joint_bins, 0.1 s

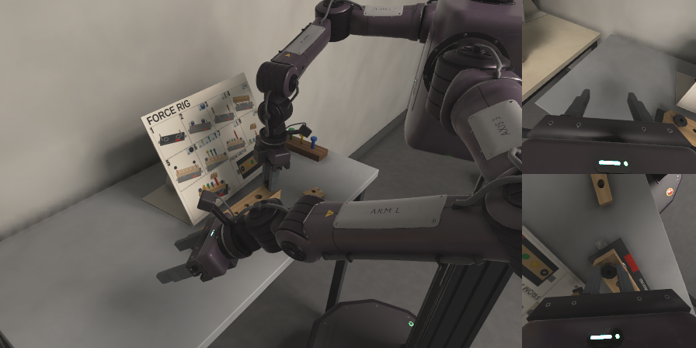R joints 87 2 -107 84 -72 -2 125, 427 53 89, 0 0 -100, -72 69 0, 28. L joints 88 105 -125 122 3 -28 -94, 467 448 160, 80 14 -58, 17 -99 0, 70. Torso joints 783. Base. Camera 165 864 684, 28 -78 -55, -93 -37 5

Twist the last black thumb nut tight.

128 129 130 131 126 126 170 0 129 130 130 130 124 128 128 162 125 128 128 128
